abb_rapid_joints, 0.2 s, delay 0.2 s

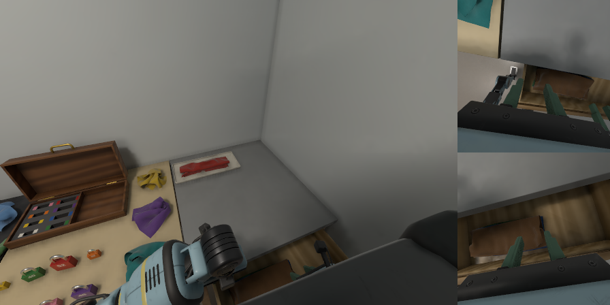R joints -37 24 2 139 12 -64 14, 215 -302 826, 49 4 -87, 7 -100 -1, 42. L joints 44 2 -73 109 34 -112 87, 264 -61 893, 10 -2 -100, 4 -100 3, 42. Torso joints 518. Base. Head -17 37. Camera 93 -26 1457, 76 -24 -60, -30 -96 0
T_ROB_R: MoveAbsJ [-36.9,24.2,2.3,139.0,12.3,-63.7,14.2], vmax, fine, tool0;
T_ROB_R: g_MoveTo 42.2;
T_ROB_L: MoveAbsJ [44.2,1.7,-73.2,108.6,33.5,-111.9,87.4], vmax, fine, tool0;
T_ROB_L: g_MoveTo 42.1;
Set_torso [518.2];
Set_base [0.0,0.0,0.0];
Set_head [-17.2,37.2];

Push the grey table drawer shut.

T_ROB_R: MoveAbsJ [-43.1,22.4,2.9,140.1,9.7,-55.9,13.6], vmax, fine, tool0;
T_ROB_R: g_MoveTo 28.2;
